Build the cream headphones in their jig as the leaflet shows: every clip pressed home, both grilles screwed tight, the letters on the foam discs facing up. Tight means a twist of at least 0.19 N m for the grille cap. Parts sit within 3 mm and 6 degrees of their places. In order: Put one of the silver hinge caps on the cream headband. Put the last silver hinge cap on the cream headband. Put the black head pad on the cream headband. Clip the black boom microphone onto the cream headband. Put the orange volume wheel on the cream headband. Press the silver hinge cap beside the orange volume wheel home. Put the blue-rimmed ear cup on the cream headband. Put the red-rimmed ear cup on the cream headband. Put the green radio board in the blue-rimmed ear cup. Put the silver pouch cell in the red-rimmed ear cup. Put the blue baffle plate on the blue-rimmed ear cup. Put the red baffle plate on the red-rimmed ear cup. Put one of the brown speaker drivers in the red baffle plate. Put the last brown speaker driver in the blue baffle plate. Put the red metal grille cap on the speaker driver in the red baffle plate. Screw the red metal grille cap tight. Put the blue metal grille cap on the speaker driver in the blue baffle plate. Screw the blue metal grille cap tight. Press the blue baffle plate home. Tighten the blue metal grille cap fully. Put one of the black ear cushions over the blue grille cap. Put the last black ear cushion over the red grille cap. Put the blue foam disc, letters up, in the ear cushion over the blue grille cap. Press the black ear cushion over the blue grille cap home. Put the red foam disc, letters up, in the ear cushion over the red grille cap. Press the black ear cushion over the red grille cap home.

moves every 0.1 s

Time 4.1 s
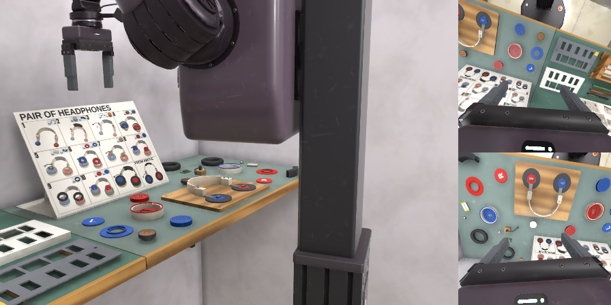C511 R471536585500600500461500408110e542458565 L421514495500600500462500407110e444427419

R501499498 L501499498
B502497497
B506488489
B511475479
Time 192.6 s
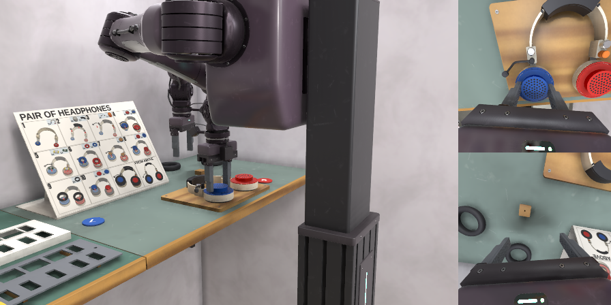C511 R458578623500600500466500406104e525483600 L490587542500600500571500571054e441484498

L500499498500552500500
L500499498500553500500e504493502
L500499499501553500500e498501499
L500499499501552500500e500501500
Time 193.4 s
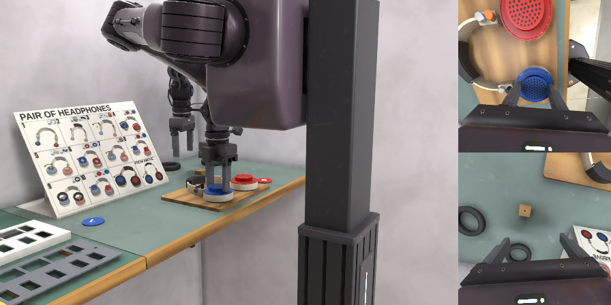C511 R458578623500600500466500406104e525483600 L490587542500600500562500421054e443480498

L500498499500552500500e500499500
L500498499500546500500e499503500
L500499499500537500500
L500499498501528500500
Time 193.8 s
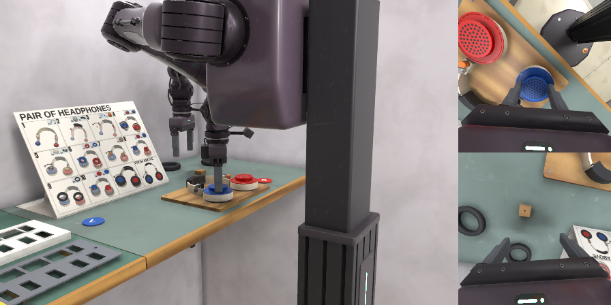C511 R458578623500600500466500406104e524483600 L490587542500600500504500400054e443480498

L500499498501522500500
L500499498500519500500
L501499499500518500500
L501499499500512500500
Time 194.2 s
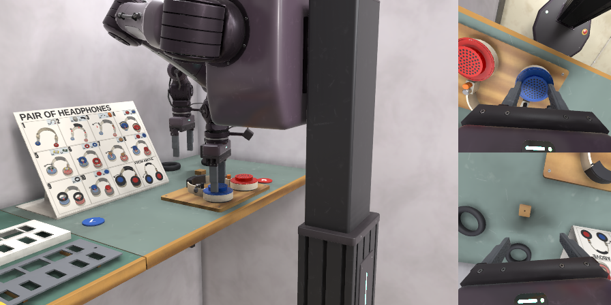C511 R458578623500600500466500406104e524483600 L490587542500600500468500405054e444476499

hold
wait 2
L500499498500500500514
L500499498500500500505
hold
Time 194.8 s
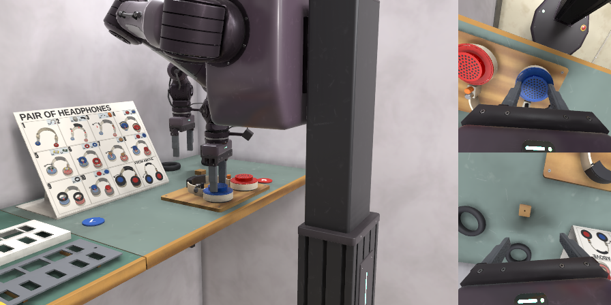C511 R458578623500600500466500406104e524483600 L490587542500600500464500407054e445476499

hold
hold
hold
L500500499
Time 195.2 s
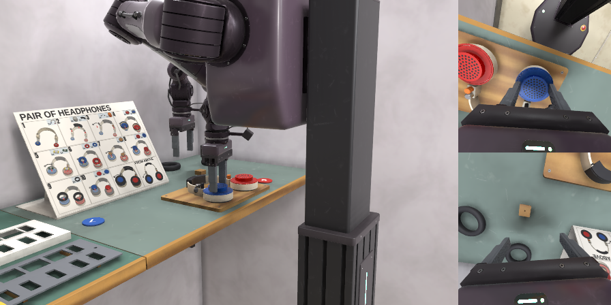C511 R458578623500600500466500406104e524483600 L490587542500600500464500407059e445476499

L500502499
L501504499
L501505499
L500505499
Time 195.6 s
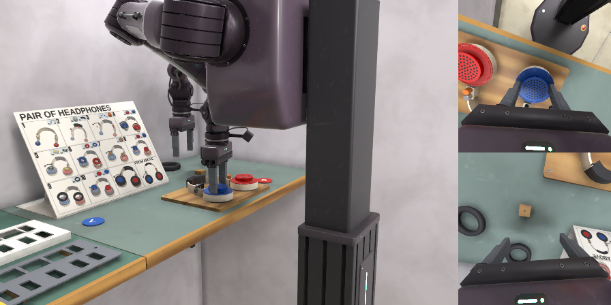C511 R458578623500600500466500406104e524483600 L490588542500600500464500407059e445477499

L500505498
hold
hold
L500502498
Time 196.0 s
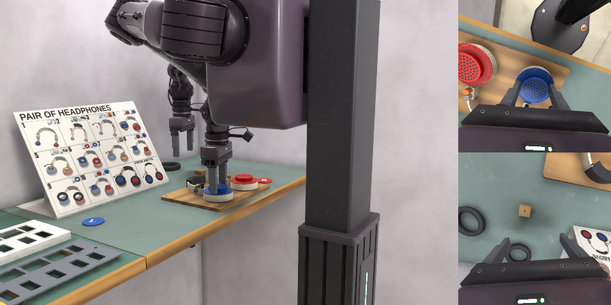C511 R458578623500600500466500406104e524483600 L490588542500600500464500407059e445477499

L500499498
L500497498
L500496498
L501496499
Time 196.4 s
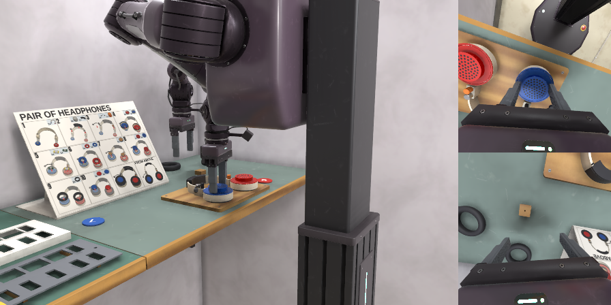C511 R458578624500600500466500406104e524483600 L490587542500600500464500407059e445476499

hold
hold
L500500498500500500460
L500500498500500500460
L500499499500500500460
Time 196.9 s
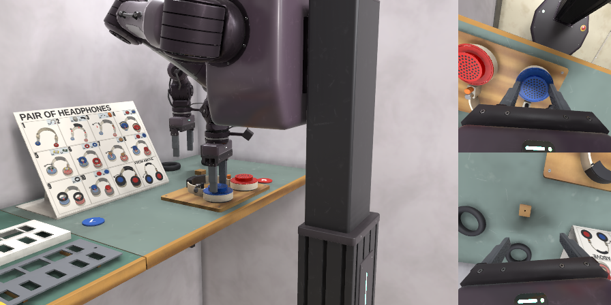C511 R458578623500600500466500406104e524483600 L490587542500600500464500407059e445476499

L500499499
L500499498501500500460
L500499498501500500490
L500499499500500500490
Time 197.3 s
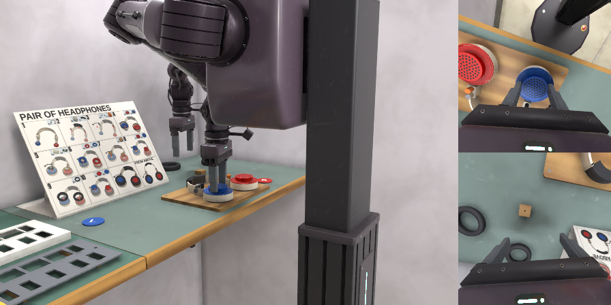C511 R458578623500600500466500406104e524483600 L490587542500600500464500407054e444476499

L500500499500500500490
hold
L500501499
hold
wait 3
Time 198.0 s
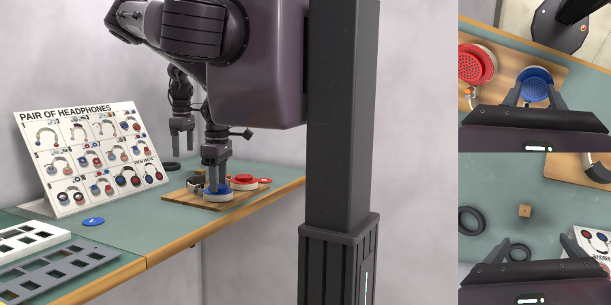C511 R458578623500600500466500406104e524483600 L490587542500600500464500407054e445476499

L500501498500507500500
L500501498500512500500
L500501498501510500500
hold
